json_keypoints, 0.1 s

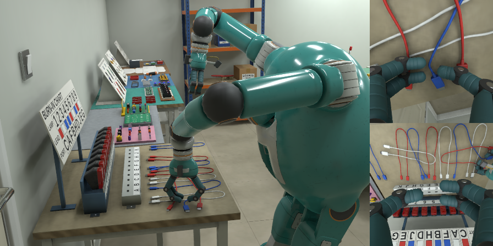R 341 -174 299, 18 0 -98, 1 100 1, 22, tips 0 -20 129, 12 19 131, -12 19 131. L 411 72 11, 0 0 -100, -91 41 0, 15, tips 0 17 129, 12 -15 131, -12 -15 131. Base. Camera 521 1140 587, -11 -95 -29, -99 12 -4
{"right": {"points": [319.0, -174.9, 416.9, 341.0, -195.4, 298.8, 341.3, -153.3, 299.0], "thumb": [0.0, -20.1, 129.4], "index": [11.5, 19.1, 130.6], "middle": [-11.5, 19.1, 130.6]}, "left": {"points": [410.7, 71.7, 131.4, 394.6, 79.4, 11.4, 426.6, 65.2, 11.3], "thumb": [0.0, 16.8, 129.3], "index": [11.5, -15.3, 130.6], "middle": [-11.5, -15.1, 130.7]}, "base": [0.0, 0.0, 0.000]}

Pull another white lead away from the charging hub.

{"right": {"points": [319.0, -174.7, 416.9, 341.0, -195.2, 298.8, 341.3, -153.2, 299.0], "thumb": [0.0, -20.2, 129.4], "index": [11.5, 18.9, 130.7], "middle": [-11.5, 18.9, 130.7]}, "left": {"points": [412.2, 66.0, 147.5, 395.5, 74.4, 27.6, 428.6, 58.7, 27.5], "thumb": [0.0, 17.7, 129.5], "index": [11.5, -16.5, 130.7], "middle": [-11.5, -16.3, 130.8]}, "base": [-0.1, 0.0, 0.000]}
